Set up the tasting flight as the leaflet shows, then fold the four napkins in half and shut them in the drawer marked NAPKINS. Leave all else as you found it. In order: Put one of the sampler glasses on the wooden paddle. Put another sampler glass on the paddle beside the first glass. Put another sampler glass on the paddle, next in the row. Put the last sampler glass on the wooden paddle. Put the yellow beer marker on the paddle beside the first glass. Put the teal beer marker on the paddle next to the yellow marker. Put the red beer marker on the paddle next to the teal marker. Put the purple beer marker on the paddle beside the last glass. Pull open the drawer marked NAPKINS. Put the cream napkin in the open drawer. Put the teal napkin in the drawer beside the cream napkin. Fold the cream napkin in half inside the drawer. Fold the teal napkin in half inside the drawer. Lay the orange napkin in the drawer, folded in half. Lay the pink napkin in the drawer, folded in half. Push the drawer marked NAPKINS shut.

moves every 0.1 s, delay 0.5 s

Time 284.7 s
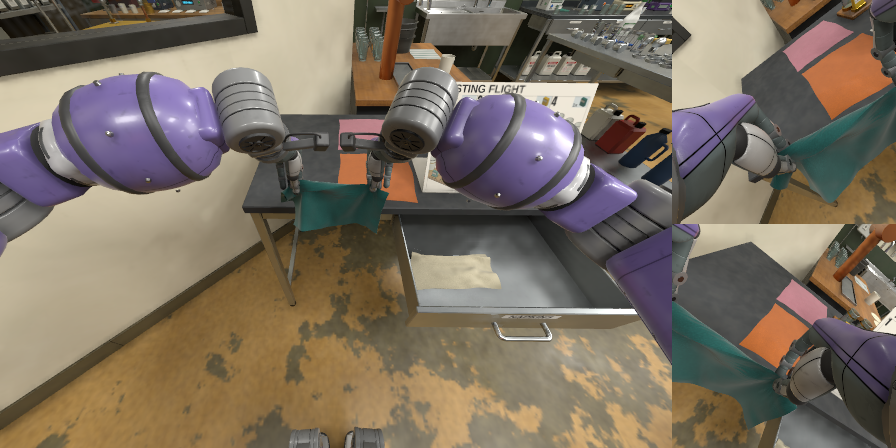C549 R524581347500600500499500600000t517543623i521559624m504550625r487552621e590554295 L482581347500600500501500400000t516461625i522448626m504452626r487453622e410540295 E500550

B497464499
B497463499
B497462500
B497460499
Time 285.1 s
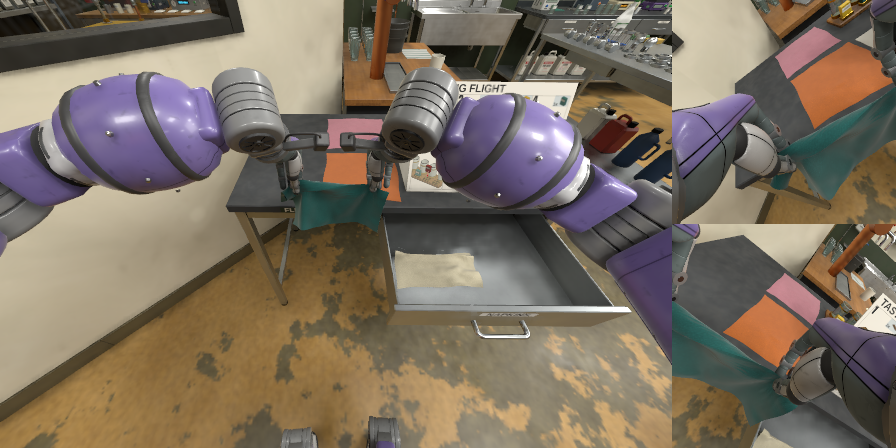C549 R524581347500600500499500600000t517543623i521559624m504550625r487552621e590554295 L482581347500600500501500400000t516461625i522448626m504452626r487453622e410540295 E500550

B497460499
B497460499
B497459500
B496458500
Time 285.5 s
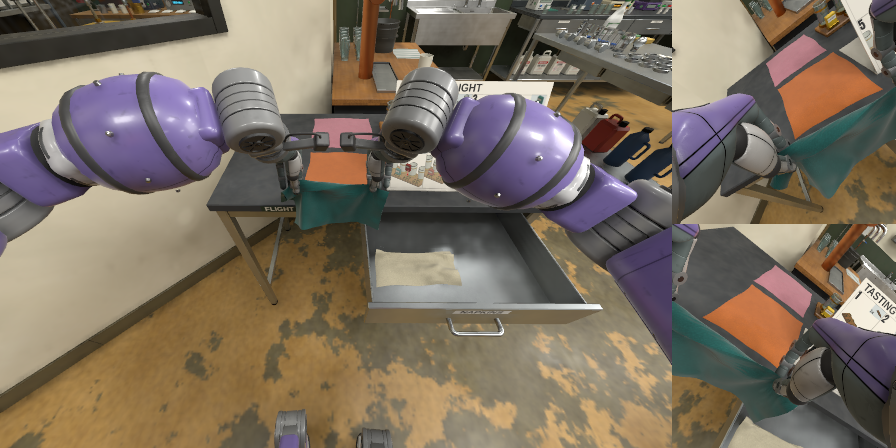C549 R524581347500600500499500600000t517543623i521559624m504550625r487552621e589554295 L482581347500600500501500400000t516461625i522448626m504452626r487453622e410540295 E500550

B496458499
B496457499
B497458499
B497458499
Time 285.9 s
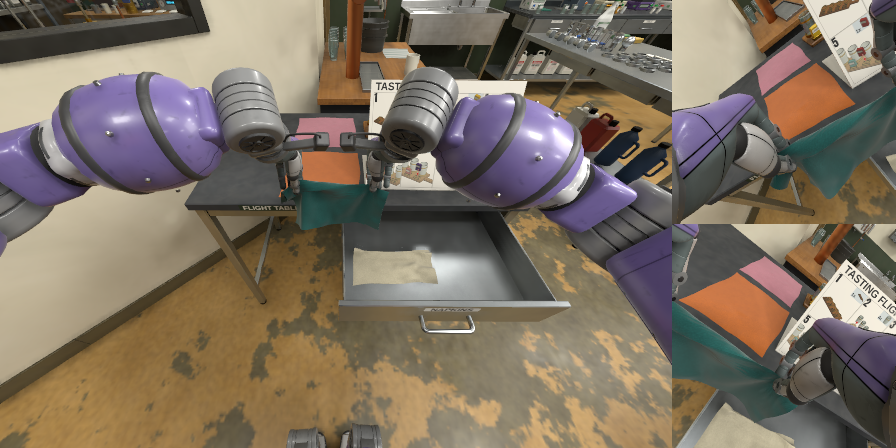C549 R524581347500600500499500600000t517543623i521559624m504550625r487552621e589554295 L482581347500600500501500400000t516461625i522448626m504452626r487453622e410540295 E500550

B497459499
B496459500
B496460500
B497460499
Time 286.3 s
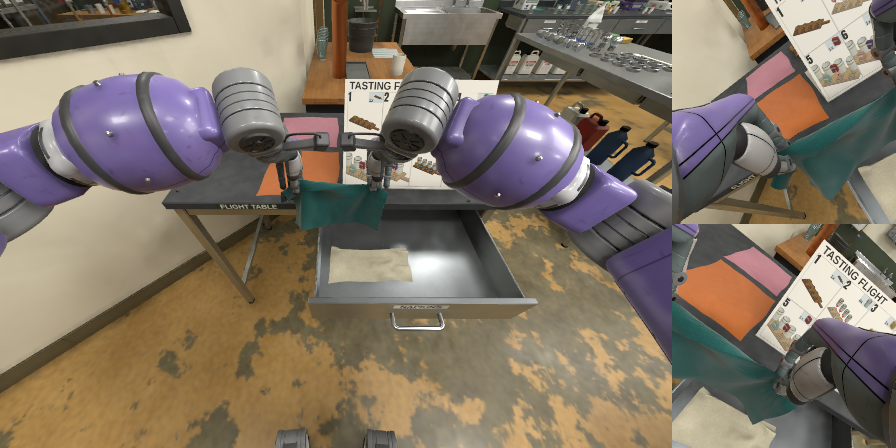C549 R524581347500600500499500600000t517543623i521559624m504550625r487552621e589554295 L482581347500600500501500400000t516461625i522448626m504452626r487453622e410540295 E500550

B497462499
B497462499
B497464499
B497464499
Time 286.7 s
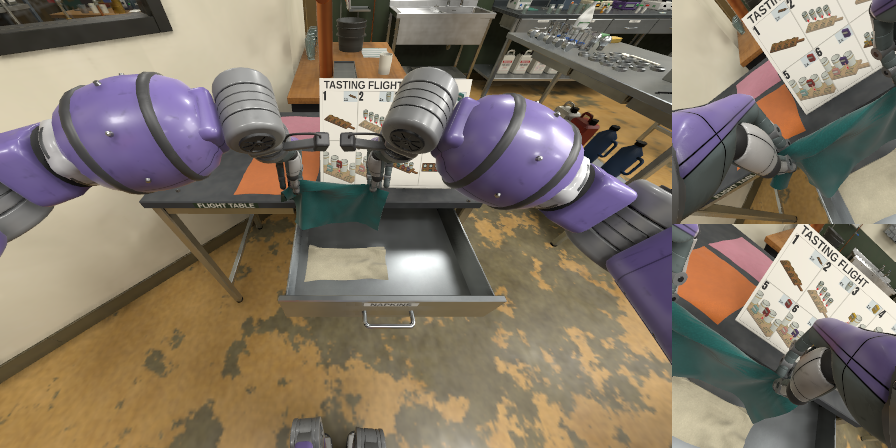C549 R524581347500600500499500600000t517543623i521559624m504550625r487552621e589554295 L482581347500600500501500400000t516461625i522448626m504452626r487453622e410540295 E500550

B497465500
B497467500
B498469500
B498471499
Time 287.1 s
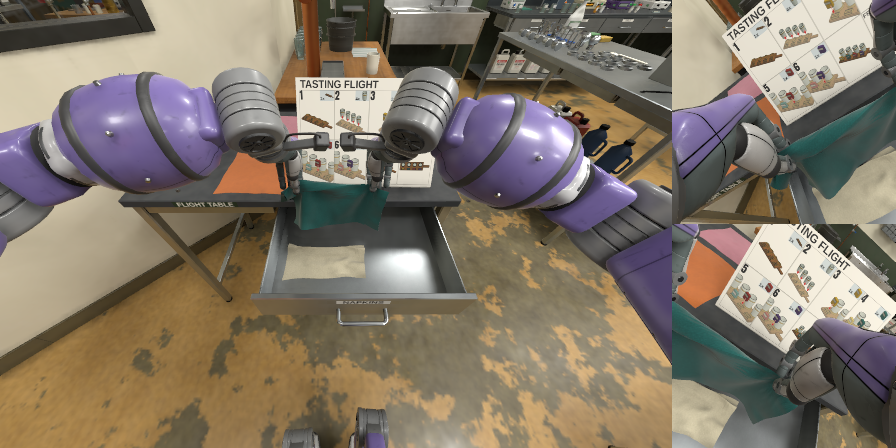C549 R524581347500600500499500600000t517543623i521559624m504550625r487552621e591554295 L482581347500600500501500400000t516461625i522448626m504452626r487453622e412540295 E500550

B498473499
B498475499
B498477500
B498479500
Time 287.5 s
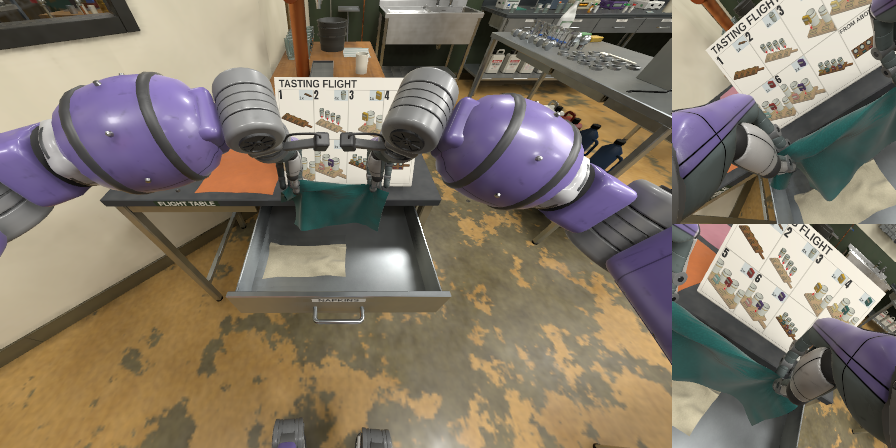C549 R524581347500600500499500600000t517543623i521559624m504550625r487552621e589554295 L482581347500600500501500400000t516461625i522448626m504452626r487453622e410540295 E500550

B498482500
B499484500
B499486500
B499488500
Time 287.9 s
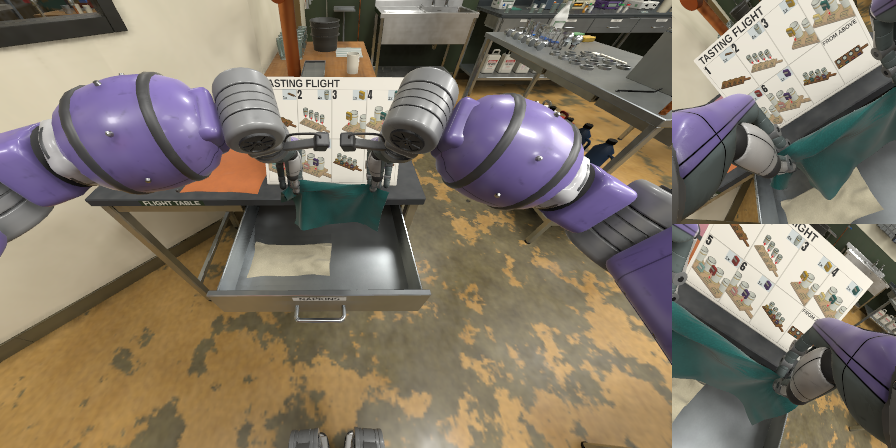C549 R524581347500600500499500600000t517543623i521559624m504550625r487552621e590554295 L482581347500600500501500400000t516461625i522448626m504452626r487453622e410540295 E500550

B499490499
B499493500
B500495500
hold
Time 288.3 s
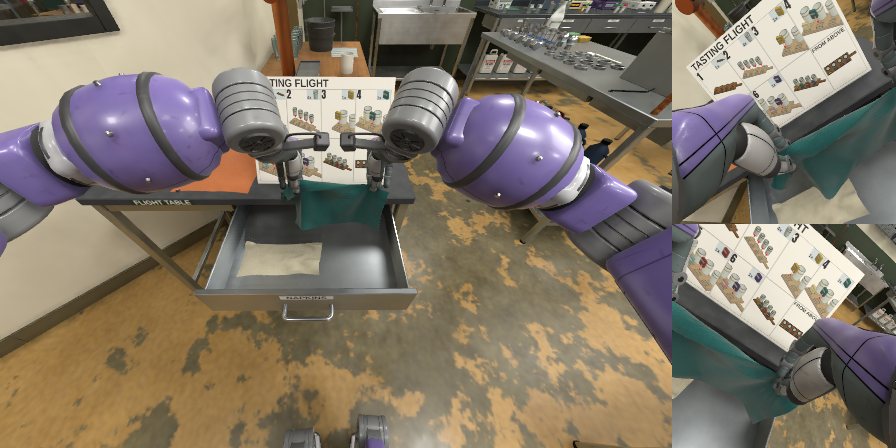C549 R524581347500600500499500600000t517543623i521559624m504550625r487552621e591554295 L482581347500600500501500400000t516461625i522448626m504452626r487453622e412540295 E500550

hold
hold
hold
hold
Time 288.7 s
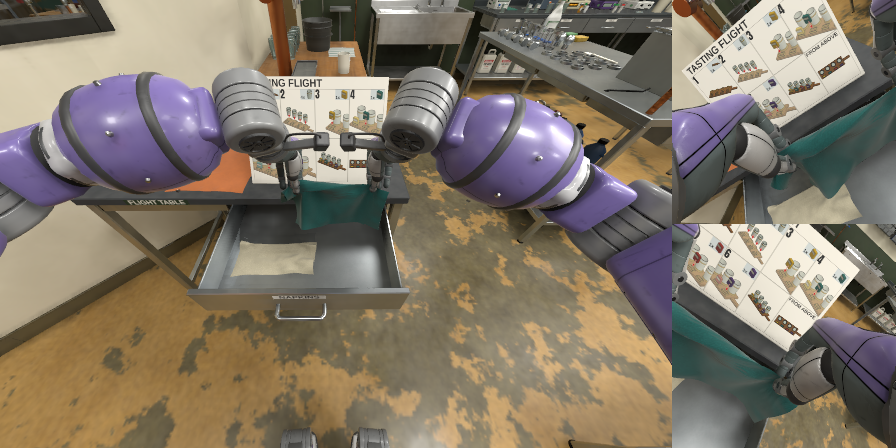C549 R524581347500600500499500600000t517543623i521559624m504550625r487552621e591554295 L482581347500600500501500400000t516461625i522448626m504452626r487453622e412540295 E500550

hold
hold
hold
hold
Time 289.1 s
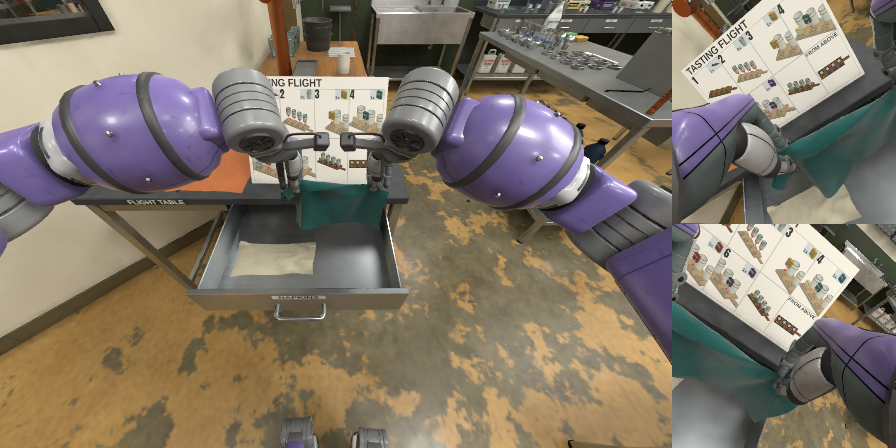C549 R524581347500600500499500600000t517543623i521559624m504550625r487552621e592554295 L482581347500600500501500400000t516461625i522448626m504452626r487453622e412540295 E500550

hold
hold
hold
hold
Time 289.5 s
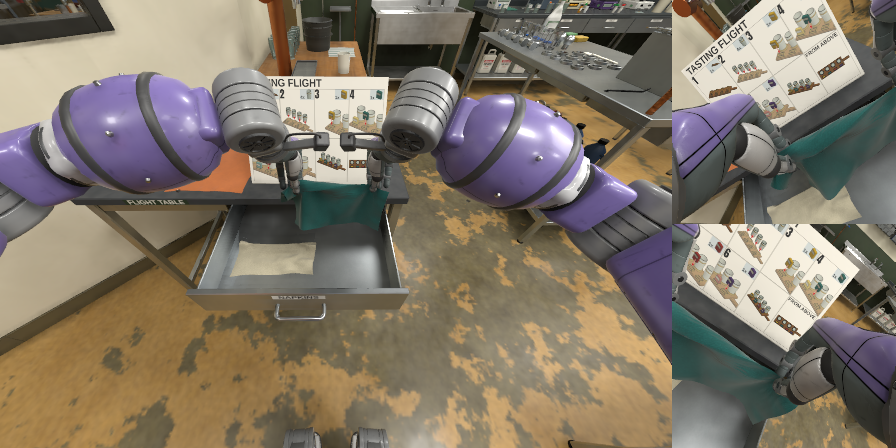C549 R524581347500600500499500600000t517543623i521559624m504550625r487552621e591554295 L482581347500600500501500400000t516461625i522448626m504452626r487453622e412540295 E500550

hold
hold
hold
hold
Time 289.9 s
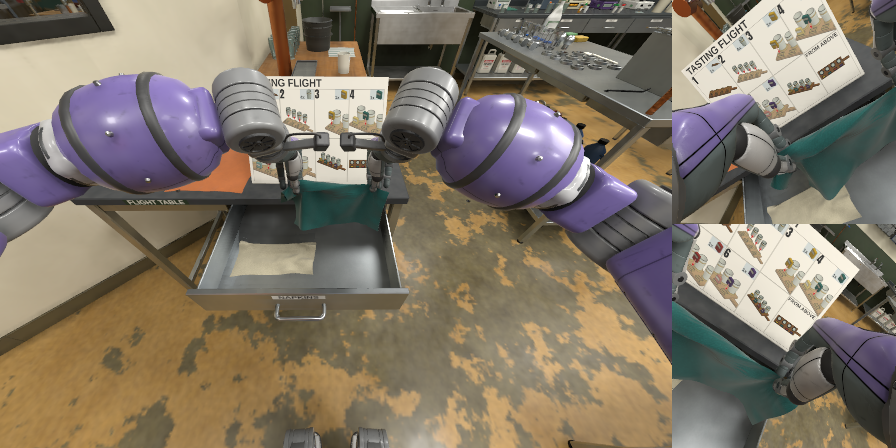C549 R524581347500600500499500600000t517543623i521559624m504550625r487552621e591554295 L482581347500600500501500400000t516461625i522448626m504452626r487453622e412540295 E500550

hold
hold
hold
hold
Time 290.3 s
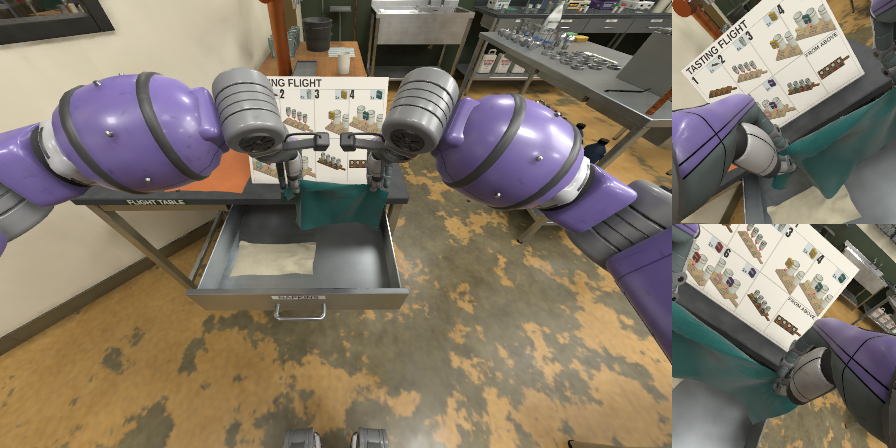C549 R524581347500600500499500600000t517543623i521559624m504550625r487552621e591554295 L482581347500600500501500400000t516461625i522448626m504452626r487453622e412540295 E500550

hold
R500501499 L500501499
R502504494 L502504494
R505509488 L504509488
R507515480 L507515480
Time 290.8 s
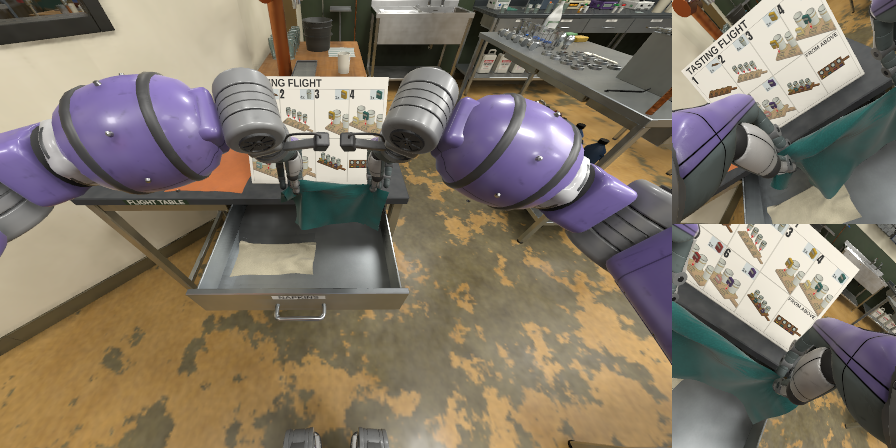C549 R524581347500600500499500600000t517543623i521559624m504550625r487552621e591554295 L482581347500600500501500400000t516461625i522448626m504452626r487453622e412540295 E500550

R509519474 L509520474
R510522471 L510522471
R510522471 L510522471
R510522472 L510521472e505511501
R509522473 L510522473
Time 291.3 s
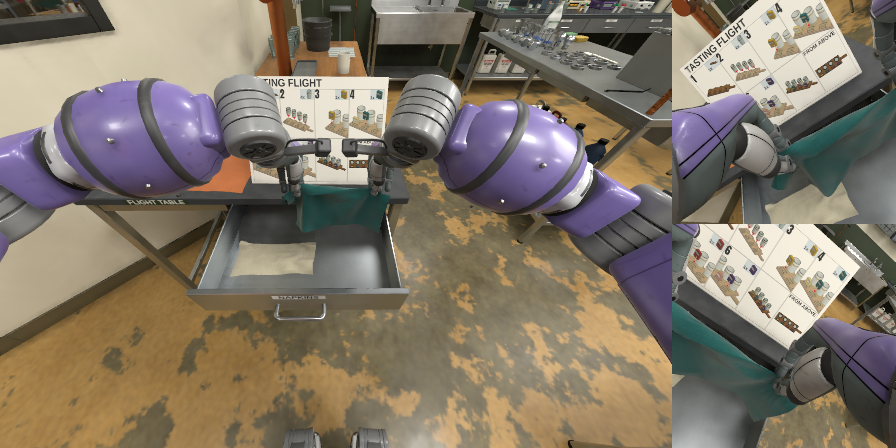C549 R525583345500600500499500600000t517543623i521559624m504550625r487552621e593555293 L483582344500600501501501400000t516461625i522448626m504452626r487453622e412541294 E500550

R507524478 L508524477
R505526483e509507485 L505526483
R503527489e506507488 L502527489
R501527494e503509490 L501528493
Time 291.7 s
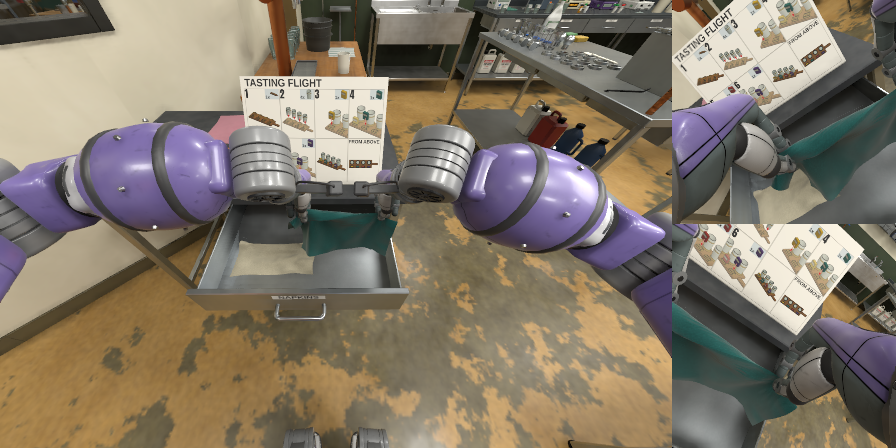C549 R529592332500600500499500600000t517543623i521559624m504550625r487552621e601561284 L487592332500600501501501400000t516461625i522448626m504452626r487453622e413548294 E500550

R500527495e501511492 L500527495
R500523495 L500523496
R500522494 L500522494
R500520494 L500520494
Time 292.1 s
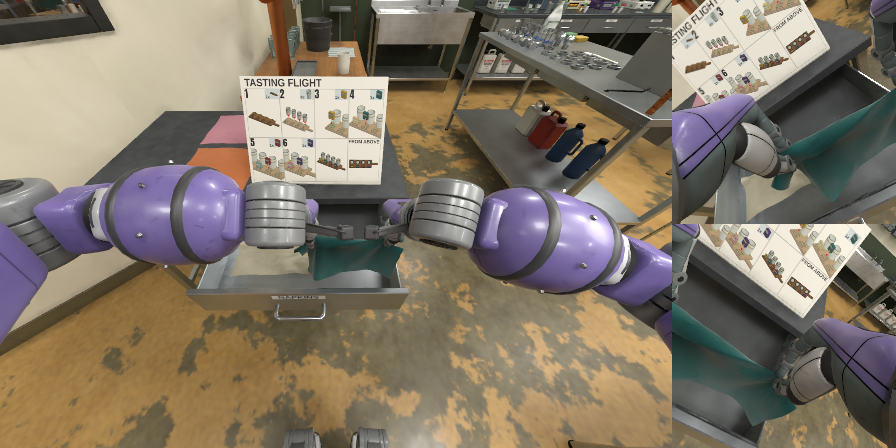C549 R532602324500600500499500600000t517543623i521559624m504550625r487552621e605564278 L490602323500600501501501400000t516461625i522448626m504452626r487453622e415554293 E500550

R500520494 L500519494
R500519495 L500519495
R500518497 L500518496e501506498
R500516499 L500516498
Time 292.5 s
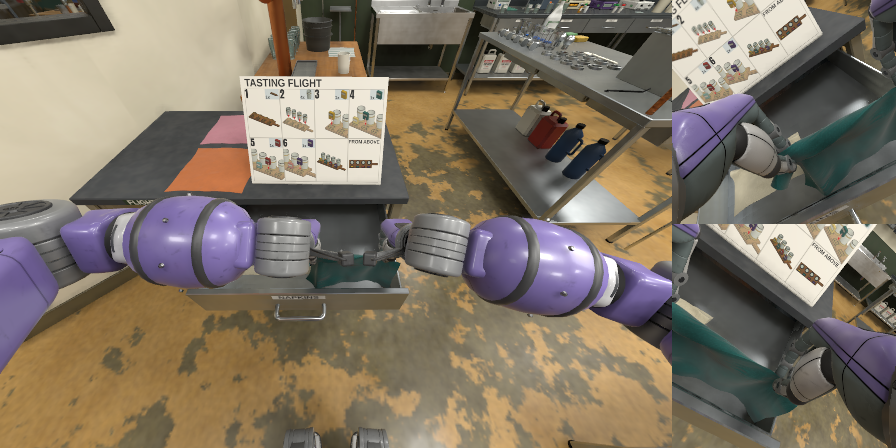C549 R532612321500600500499500600000t517543623i521559624m504550625r487552621e605568276 L490612321500600500501500400000t516461625i522448626m504452626r487453622e415558292 E500550

R500514501 L500513502
R500512503 L500512504
R500509507 L500509507
R500504511 L500505510
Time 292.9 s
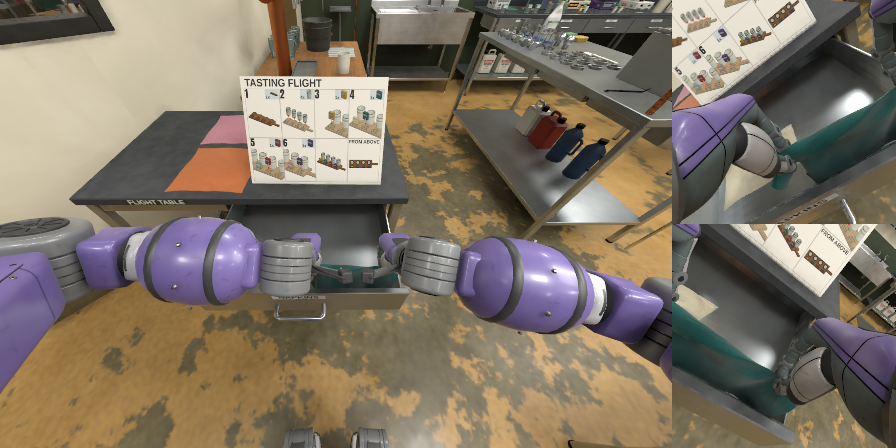C549 R532620319500600500499500600000t517543623i521559624m504550625r487552621e605571273 L490620319500600500501500400000t516461625i522448626m504452626r487453622e415563290 E500550

R500502514e498497506 L500503514
R500502515e497496507 L500502516
R500501516 L499501517
R500500518 L499500518
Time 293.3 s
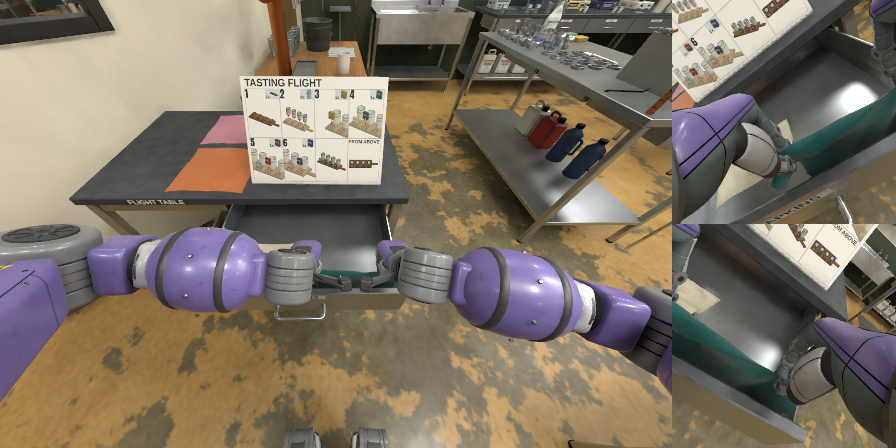C549 R532627320500600499499501600000t517543623i521559624m504550625r487552621e604574271 L491626319500600500501500400000t516461625i522448626m504452626r487453622e416565289 E500550

R500500519 L500500518
R499500519 L500500519
R499500518 L500500518
R500500518 L500500519e504494506
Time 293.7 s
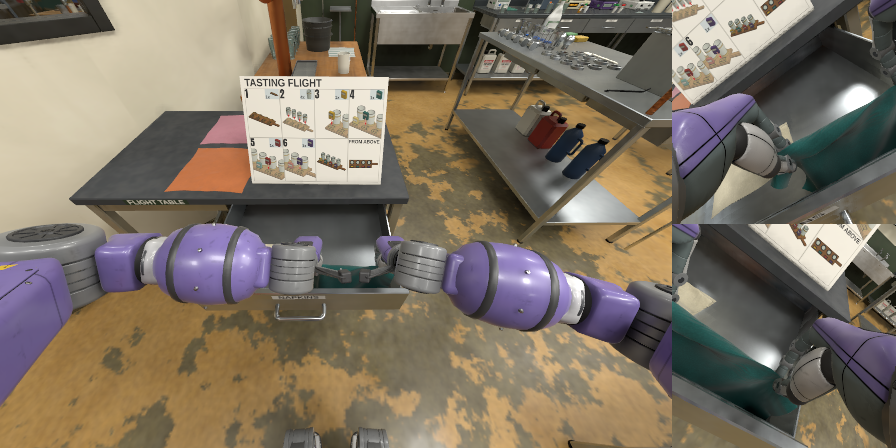C549 R532628325500600500499500600000t517543623i521559624m504550625r487552621e603573273 L491628324500600500501500400000t516461625i522448626m504452626r487453622e417565290 E500550

R500500519 L500500518
R500500519 L500500518
R500500519 L500500518
R500500518e495496508 L500500518
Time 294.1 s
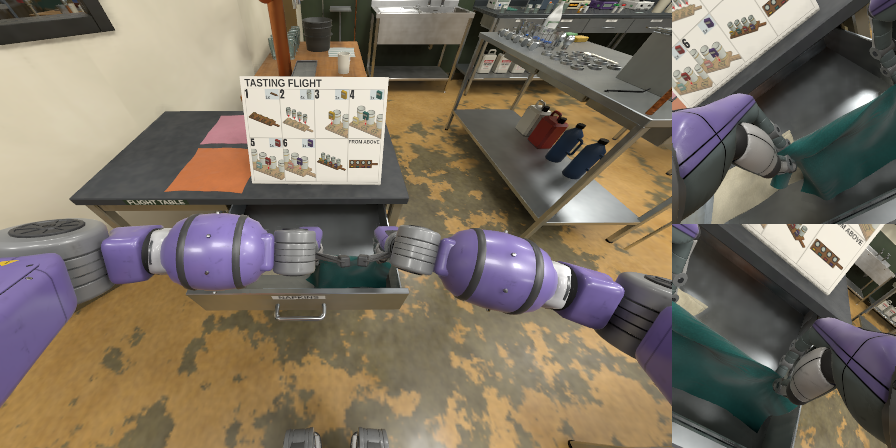C549 R532628332500600499499501600000t517543623i521559624m504550625r487552621e601573276 L490628332500600500501500400000t516461625i522448626m504452626r487453622e418564291 E500550

R500500514 L500500515
R500500510 L499500511500500500500
R500500505501500500500
L500499502
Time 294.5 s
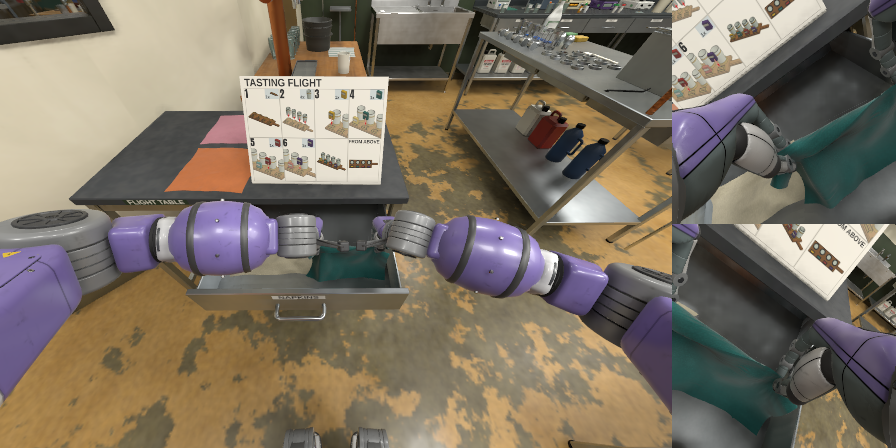C549 R532628341500600499499501600000t517543623i521559624m504550625r487552621e598572280 L490628341500600500501500400000t516461625i522448626m504452626r487453622e420562293 E500550

hold
hold
hold
hold
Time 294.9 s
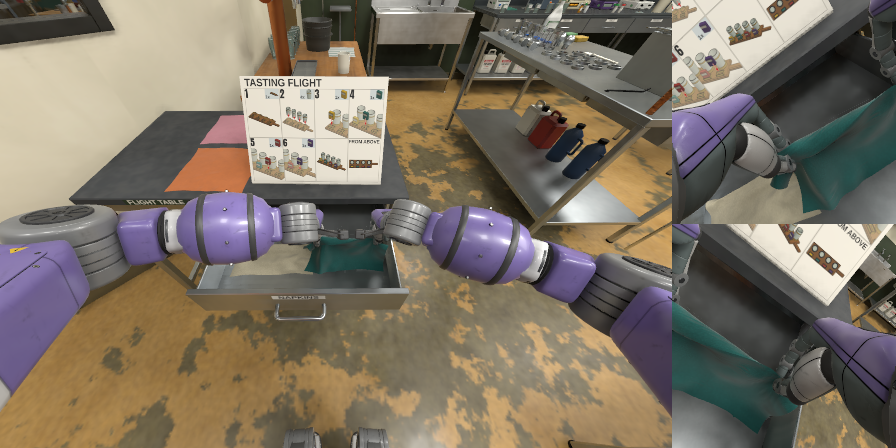C549 R532628346500600500499500600000t517543623i521559624m504550625r487552621e596571282 L490628346500600500501500400000t516461625i522448626m504452626r487453622e422561294 E500550

hold
R500502503499500500500 L500502503
R500503507 L500503506499500500500
R500504511498500500500 L500505510498500500500
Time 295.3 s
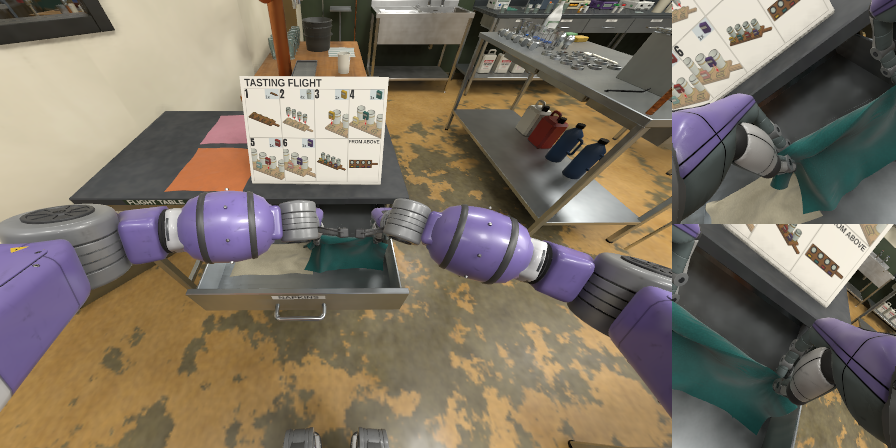C549 R532628347500600500499500600000t517543623i521559624m504550625r487552621e596571282 L490628346500600500501500400000t516461625i522448626m504452626r487453622e422561294 E500550

R500506513498500500500 L500506513498500500500
R500507514498500500500 L500507514498500500500
R500507514498500500500 L500507515498500500500
R500507514498500500500 L499508514497500500500
R500509513498500500500 L499509513e508498504
R500511511498500500500 L500510511498500500500
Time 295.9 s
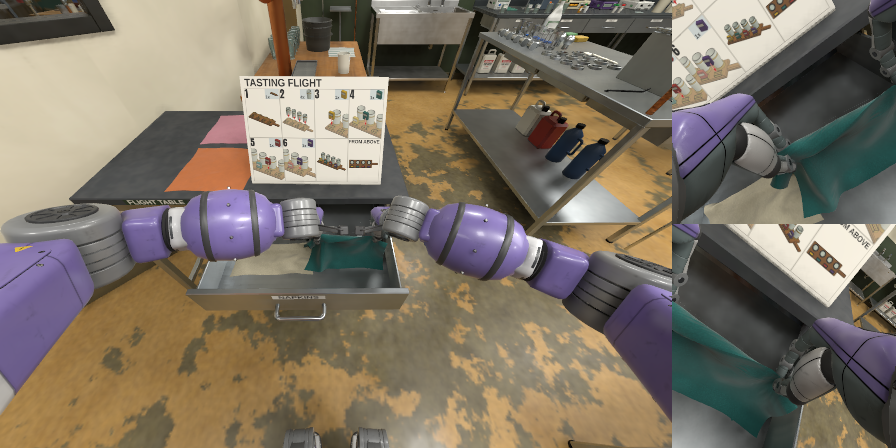C549 R532630350500600498499502600000t517543623i521559624m504550625r487552621e594572284 L490630349500600498501498400000t516461625i522448626m504452626r487453622e424562295 E500550

R500511510498500500500 L500511510498500500500
R500512510498500500500 L500512510498500499500
R500512510498500500500 L500512510498500500500
R500512509498500500500 L500512509498500500500
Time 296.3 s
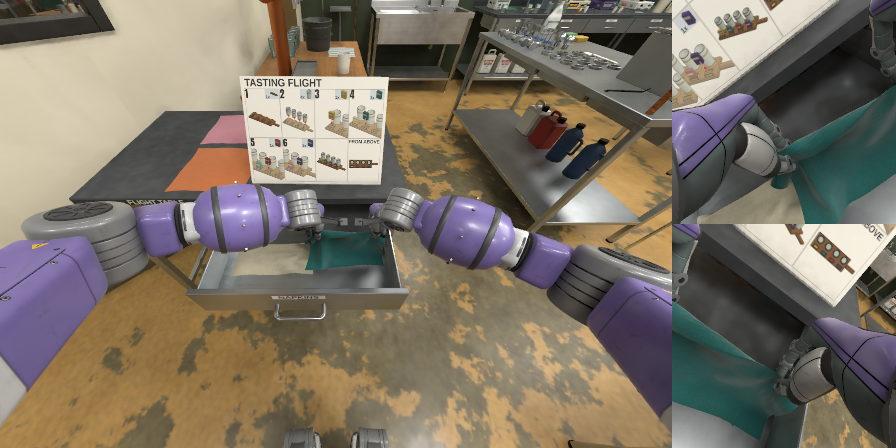C549 R532632355500600495499505600000t517543623i521559624m504550625r487552621e591572286 L490632354500600495501495400000t516461625i522448626m504452626r487453622e426562296 E500550

R500512508498500500500 L501512508498500500500
R500512507498500500500 L499512507498500500500
R500512506498500500500 L500512506498500500500
R500512506498500500500 L499512505498500500500
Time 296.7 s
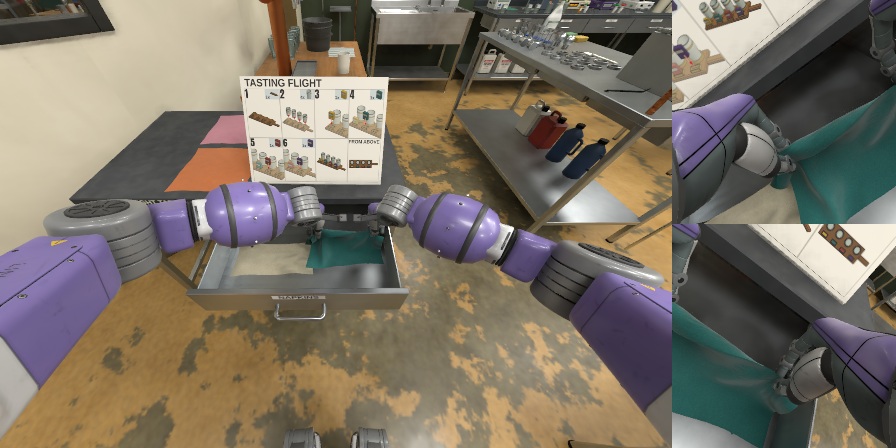C549 R531637359500600492499508600000t517543623i521559624m504550625r487552621e587573288 L490637359500600492501492400000t516461625i522448626m504452626r487453622e430563298 E500550

R500511505 L500511505
R500510504 L500510504
R500508502500500500500e496499503 L501508502500500500500
R500506501 L500506501
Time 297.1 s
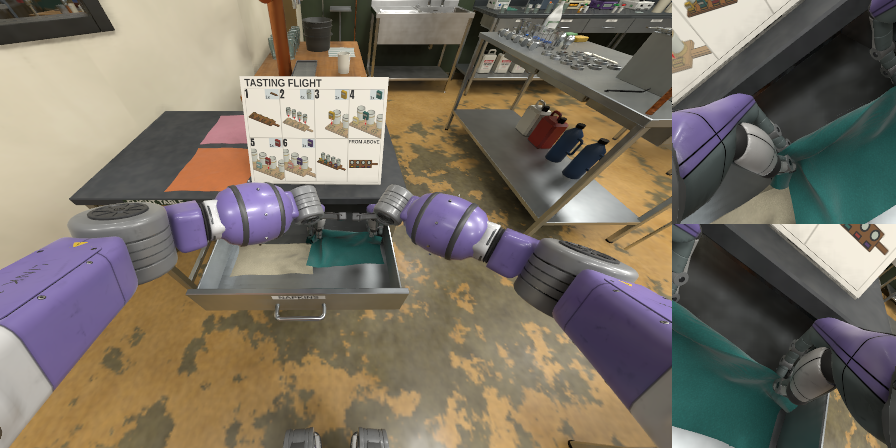C549 R531642363500599488499512599000t517543623i521559624m504550625r487552621e582574290 L490642362500599488501488401000t516461625i522448626m504452626r487453622e435565298 E500550

R500503502 L499505501
hold
R500501500
hold
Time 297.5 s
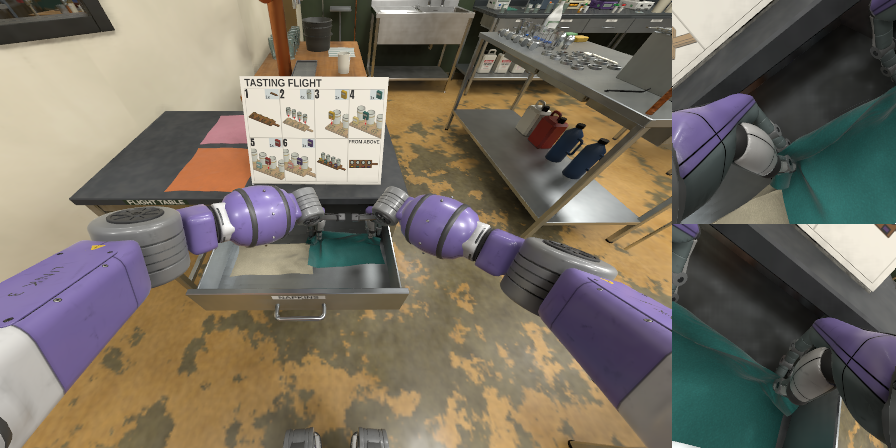C549 R531647365500599486499514599000t517543623i521559624m504550625r487552621e578575291 L490647364500599486501486401000t516461625i522448626m504452626r487453622e439567298 E500550

hold
hold
hold
Lm500504498
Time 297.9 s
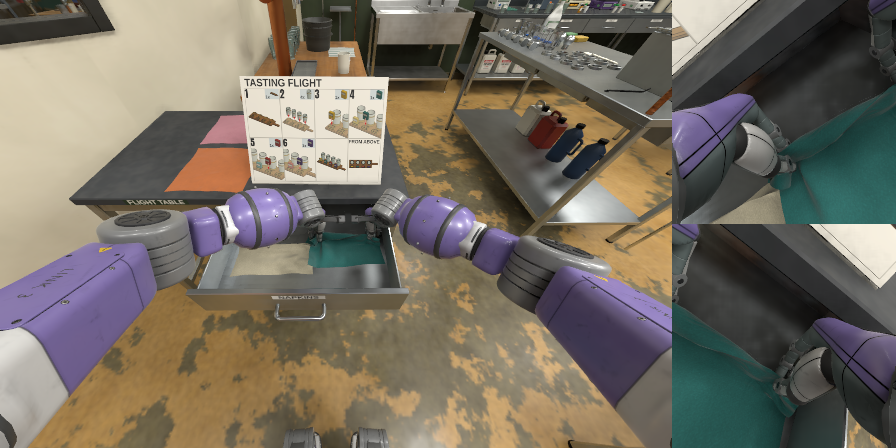C549 R531649365500599486499514599000t517543623i521559624m504550625r487552621e577574291 L490649365500599486501486401000t516461625i522448626m504452626r487453622e440568298 E500550

Rt499498500i500502501m500503500r500504501 Lt500492497i499503499m500498499r500494501
Rt498488501i500507501m500513500r500509500 Lt500506499i500490500m500489499r500486501
Rt498481502i500510502m500518501r501513500 Lt499515499i499484500m500483500r500479500
Rt499482502m500513500 Lt500517500i500482500m500480501r500485500
Rm500510500r500510500 Li500488499m500487500r500492499
Ri500502500r500507500 Lt500505500r500495499
Li500499499
Rr500502500 Lr500497500
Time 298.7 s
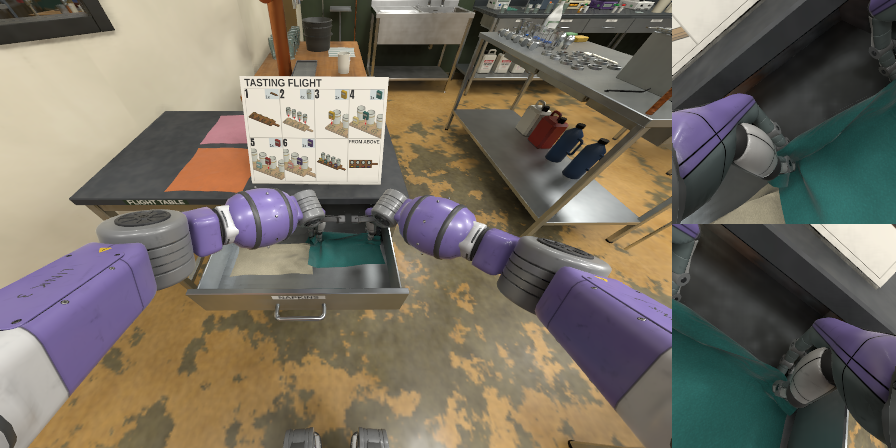C549 R531649365500599486499514599008t516538623i521564625m504557625r487558622e577575291 L490649365500599486501486401001t515462624i521444626m504446625r487444622e440568298 E500550

hold
hold
hold
hold
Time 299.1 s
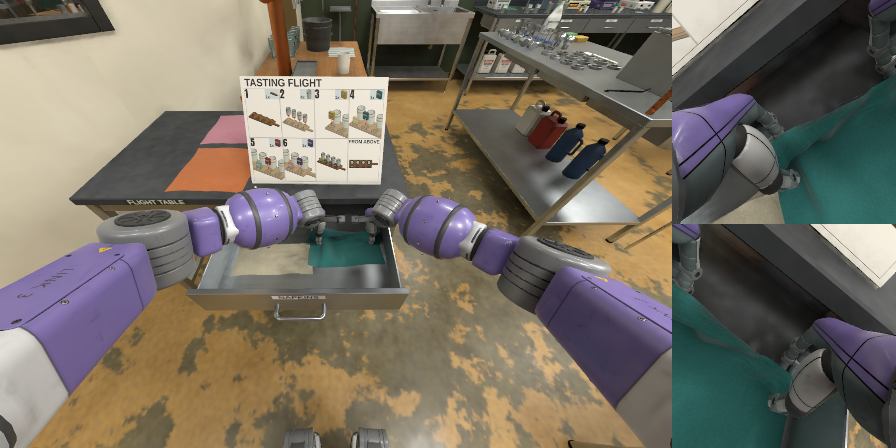C549 R531649365500599486499514599032t515524625i521570626m504570625r488570622e577575291 L490649365500599486501486401032t515477625i521429625m504430625r487431621e440568298 E500550

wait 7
R500498500 L500498500
R500495500 L500495500
R500492500 L500491500
R500490500 L500489500
R500488500 L500489500
R500487500 L500488500e495491503
R500484497501500500500 L500484498501500500500
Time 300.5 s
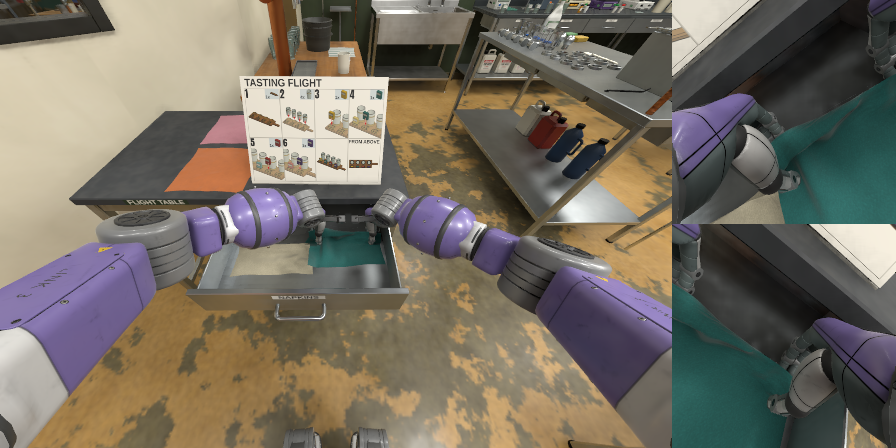C549 R531648365500599486499514599033t515523625i521570626m504570625r488571622e577574291 L490648365500599486501486401032t515477625i521429625m504430625r487429621e440568298 E500550

R500479494503500500500 L500479495503500500500
R500474491504500500500 L500474491504500500500
R500471489505500500500 L500470489505500500500
R500470489506500500500 L500470488506500500500
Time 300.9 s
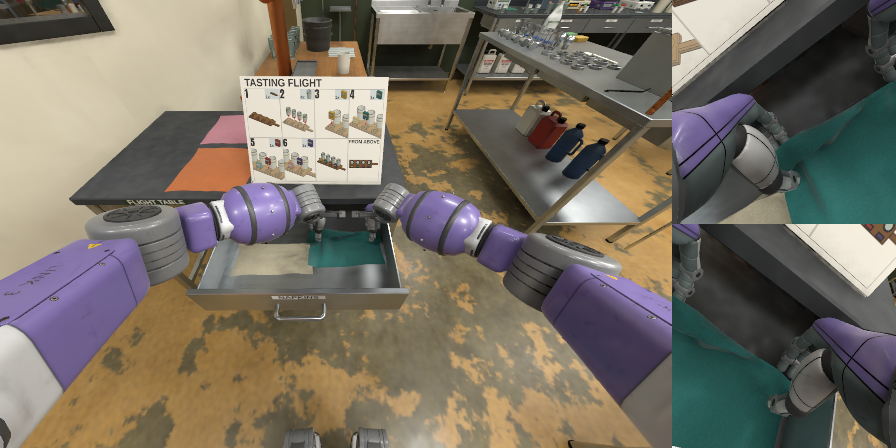C549 R531644365500599487499513599033t515523625i521570626m504570625r488571622e579573292 L490644364500599486501486401032t515477625i521429625m504430625r487429622e438566299 E500550

R500471488506500500500 L500471488506500500500
R500476490505500500500 L500476491505500500500e488489499
R500484494503500500500 L500484494503500500500
R500492497 L500492497
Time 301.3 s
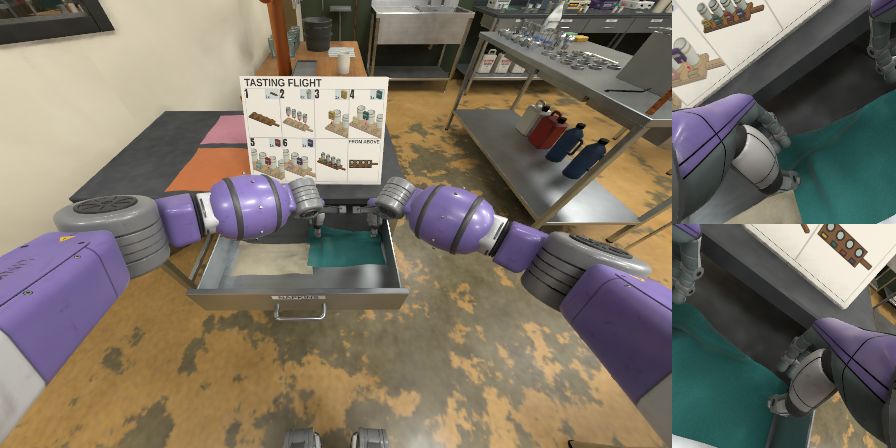C549 R531633362500600492499508600033t515523625i521570626m504570625r488571622e586571290 L490633362500600492501492400032t515477625i521429625m504430625r487429622e431561299 E500550

R500497499 L500498498
hold
L500500500
hold
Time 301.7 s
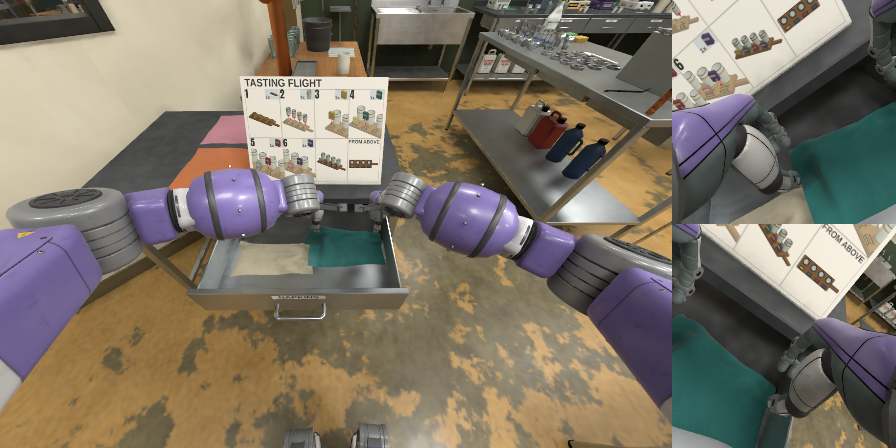C549 R532623358500600500499500600033t515523625i521570626m504570625r488571622e592569287 L490623358500600500501500400032t515477625i521429625m504430625r487429622e425557298 E500550

B500505500
B501512501
B502520502
B502526502
B503531503
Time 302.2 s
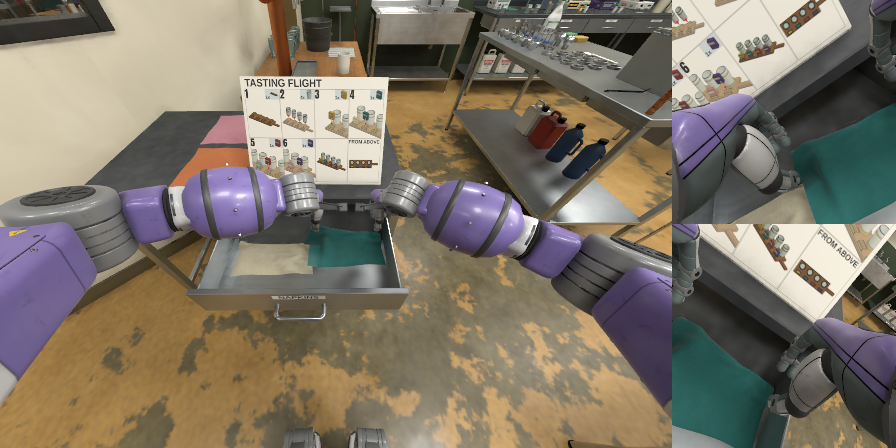C549 R532622358500600500499500600033t515523625i521570626m504570625r488571622e592568287 L490622358500600500501500400032t515477625i521429625m504430625r487429622e425557298 E500550

B503533503
B503531503
B502526502
B501520501
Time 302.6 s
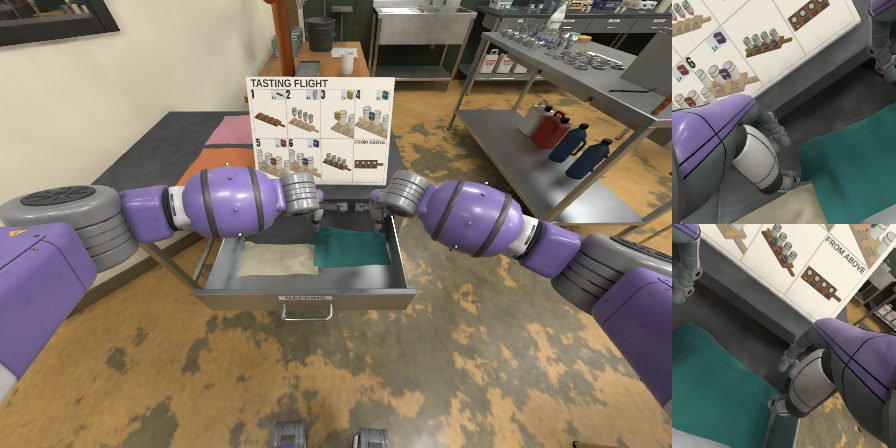C549 R531622358500600500499500600033t515523625i521570626m504570625r488571622e593568287 L490622358500600500501500400032t515477625i521429625m504430625r487429622e426557298 E500550

B501512501
hold
hold
hold
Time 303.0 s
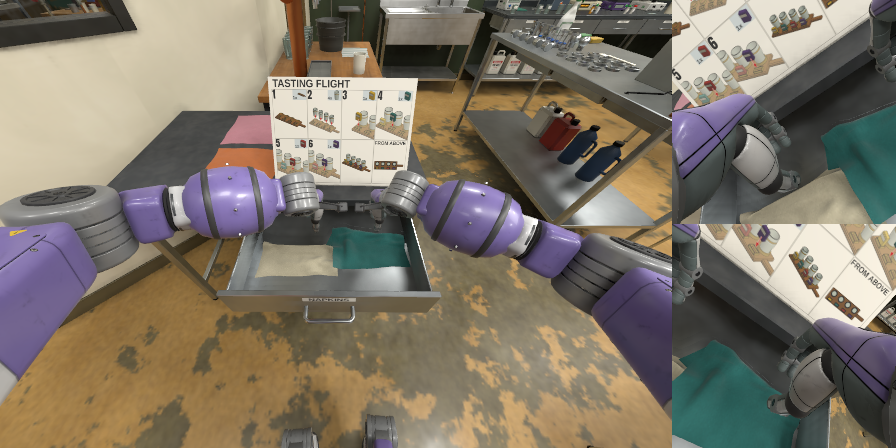C549 R532622358500600500499500600033t515523625i521570626m504570625r488571622e593568287 L490622358500600500501500400032t515477625i521429625m504430625r487429622e425557298 E500550

hold
hold
hold
hold
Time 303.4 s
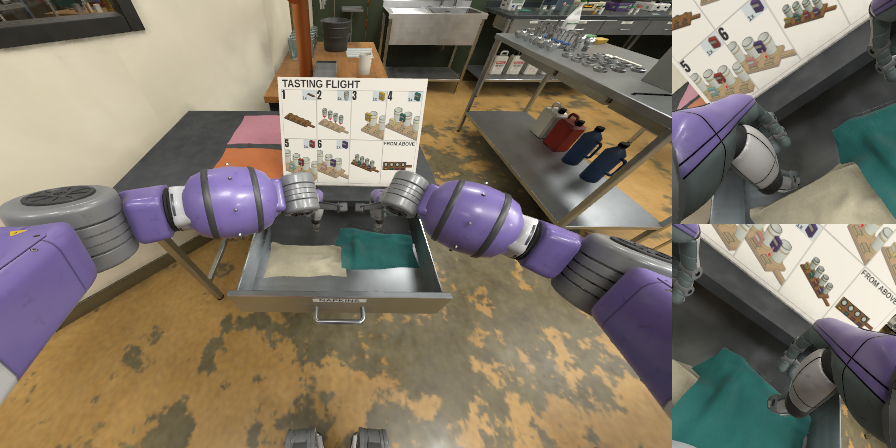C549 R532622358500600500499500600033t515523625i521570626m504570625r488571622e592568287 L490622358500600500501500400032t515477625i521429625m504430625r487429622e425557298 E500550

R494502500t500499500i500501500m500501500r500501500 L494502500t500501500i500498500m500498500r500498500
R486505499t500495500i500505500m500505500r500505500 L486505499t500504500i500495500m500495500r500495500
R477509498 L478509499
R471510498 L472511499
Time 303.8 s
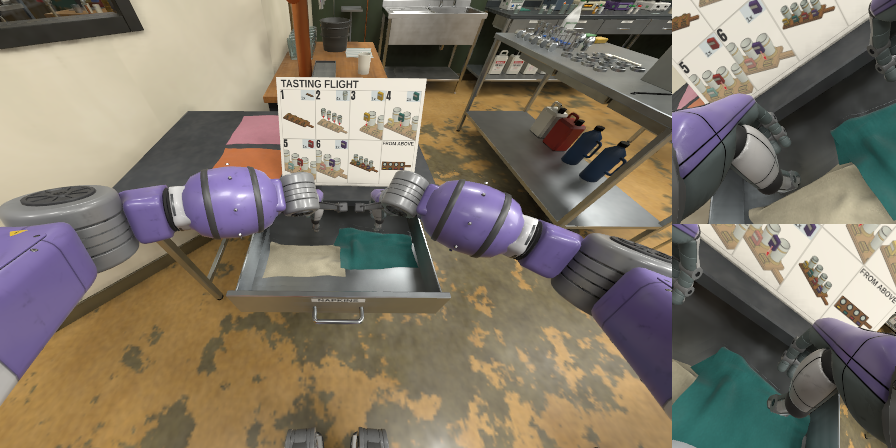C549 R532622358500600500499500600033t515523625i521570626m504570625r488571622e592568287 L490622358500600500501500400032t515477625i521429625m504430625r487429622e425557298 E500550

R469511499 L470511499500501500500t500502500
R468512499500501500500 L469511499e480498488
R468512498 L469511499e481498488
R468512498 L469512499e482499488
